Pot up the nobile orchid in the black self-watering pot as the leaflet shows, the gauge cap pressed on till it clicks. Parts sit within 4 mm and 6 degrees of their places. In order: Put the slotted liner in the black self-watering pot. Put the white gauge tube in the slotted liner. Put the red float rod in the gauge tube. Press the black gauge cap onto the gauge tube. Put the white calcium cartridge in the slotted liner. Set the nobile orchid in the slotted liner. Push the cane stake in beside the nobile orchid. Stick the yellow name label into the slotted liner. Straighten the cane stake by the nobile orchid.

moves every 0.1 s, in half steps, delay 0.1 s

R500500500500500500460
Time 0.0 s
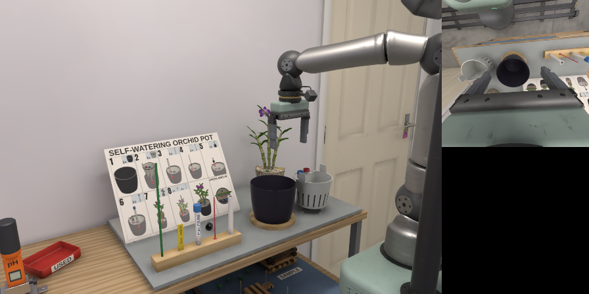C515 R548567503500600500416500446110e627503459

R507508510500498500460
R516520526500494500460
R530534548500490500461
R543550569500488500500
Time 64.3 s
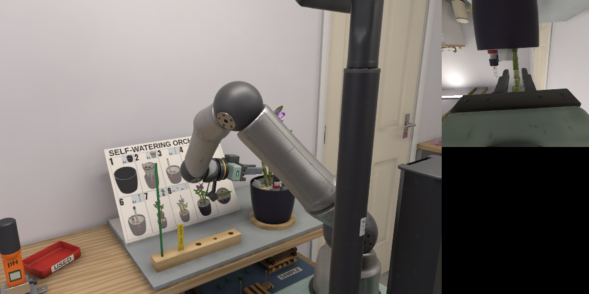C515 R523588517584517551448503585027e509525423

R473436433e553462466
R509422435e582446473
R532416438e601440482
R536418443
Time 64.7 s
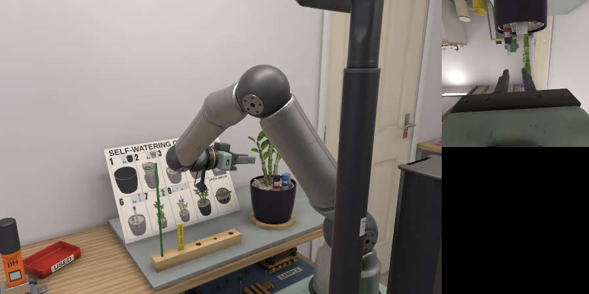C515 R522572502584518551448503585027e526514417

R534430453
R530444463
R521460473
R513476484
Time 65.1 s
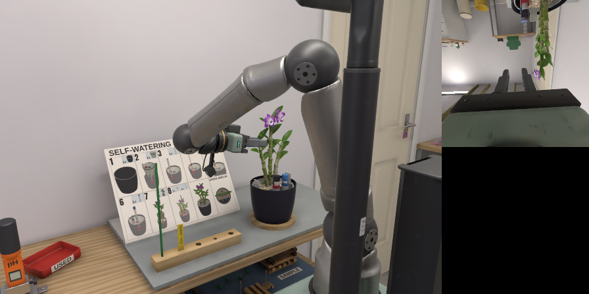C515 R528560494584518551448503585027e546506421

R506488493
hold
hold
hold
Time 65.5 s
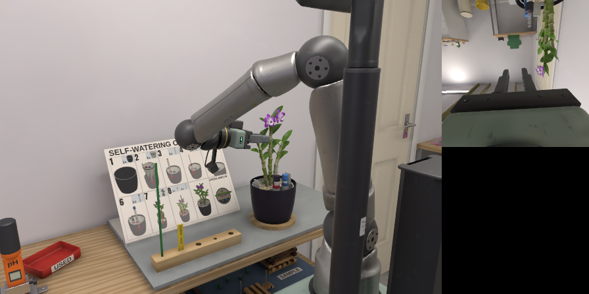C515 R529558493584517551448503585027e548505422

B500505500
B500517500
R497500497 B500532500
B500541500
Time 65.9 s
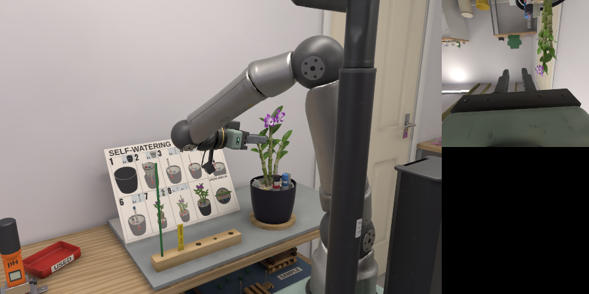C515 R523558489585517551448503585027e542505418

B500539499
B500526499
hold
hold
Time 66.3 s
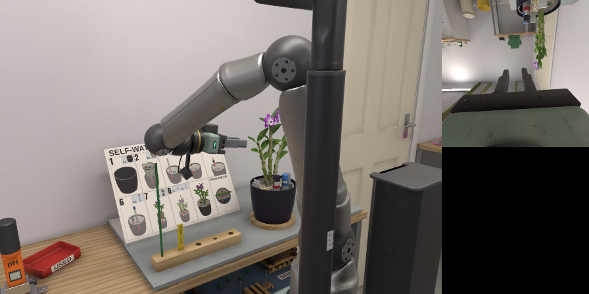C515 R513558482585517551448503586027e532505412

hold
hold
hold
R485498496497488499495
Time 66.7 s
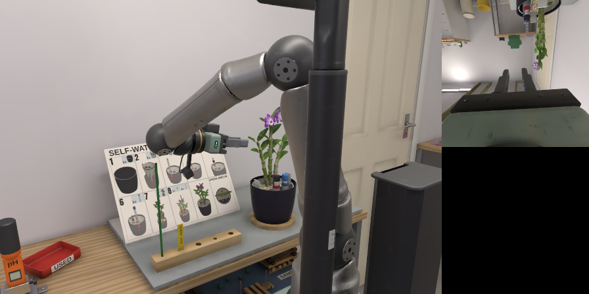C515 R514558483585517551448503586027e532505412

R467498488494472496500
R446498482492454492500
R430496478489440490500
R418494472490434487500
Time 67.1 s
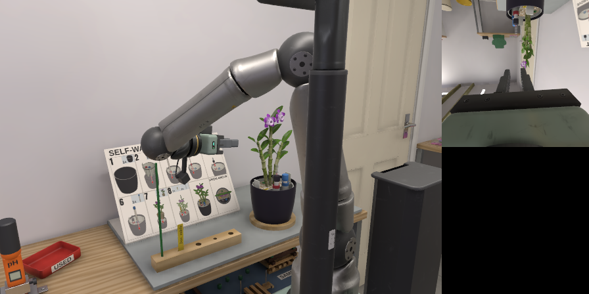C515 R502558479564517575424511564022e541503417

R413494470492432486500
R410496469494432485500
R412496468495430485500
R412494464497430482500
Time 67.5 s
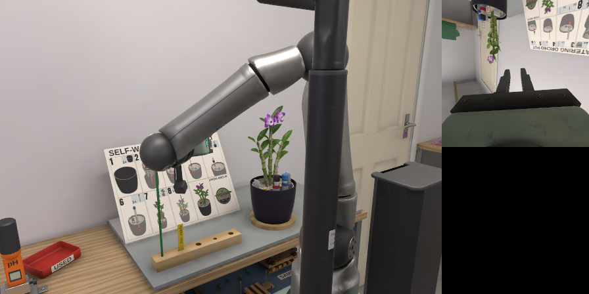C515 R482556472520516597404524515022e549502424

R412494462499430483500e530502550
R408496459502430484500e528504553
R410496458504430483500e525508552
R411494456506432484500e525510552
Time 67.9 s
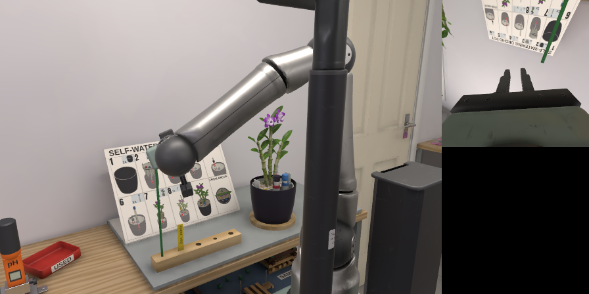C515 R462555462469516594414537466022e555503435

R413494455510430487500e525510552
R414494452513430490500e525512552
R417494449514430492500e522514551
R422498445513430490500e521516554
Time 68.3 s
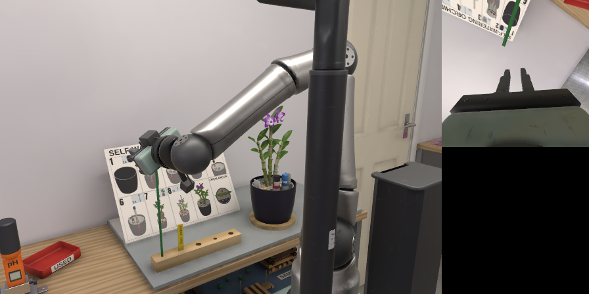C515 R443554451427513567446548431022e560506445

R430500443511430491500e519518559
R437502440510428489500e516522563
R444506437509428485500e509526566
R456508434505430482500e502528565
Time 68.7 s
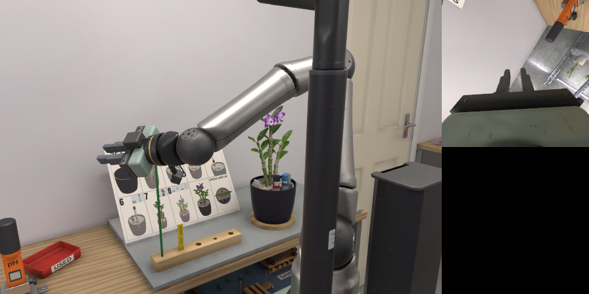C515 R429554437404517521493558419022e562510458

R468512431502432480500e496526552
R492520425498434475500e500510520
R512524423495436469500
R536520441499448461500e513466425
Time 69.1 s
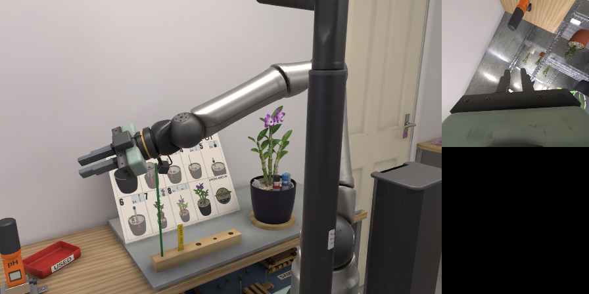C515 R427558420410535472543554428022e562512462

R550520465506460454500e515460393
R558518499515468448500
R561508539523476442500
R562498573532484438500
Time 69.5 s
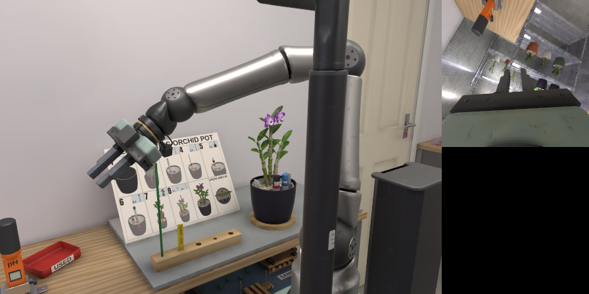C515 R439561418440568458577537449022e564505441

R560490598538490438500
R555482616540496441500
R552476621540498446500
R547480613537500454500
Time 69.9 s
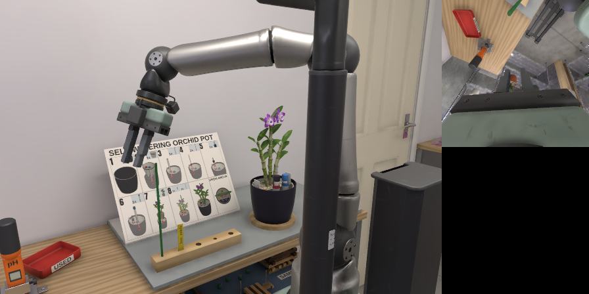C515 R452557442478596481591513461022e551502427

R537488600533502462500
R527500573525502472500
R515514539513502484500
R506514519506502493500
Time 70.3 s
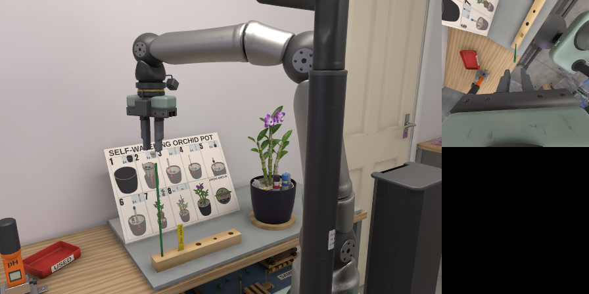C515 R458557457499600498593500462022e540503420

R501506508
R499502503502500499500
R501500502
hold
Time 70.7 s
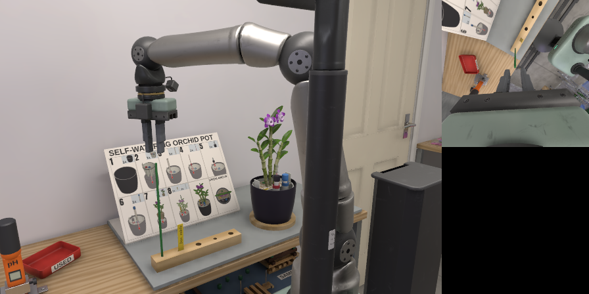C515 R458558458500600499593500462022e540503420

hold
hold
R498514501
R498530501
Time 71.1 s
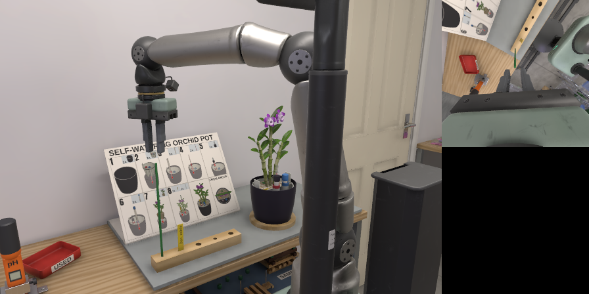C515 R458559458500600499593500462022e540503420

R500538500
R500540500
R500532500
R499522498
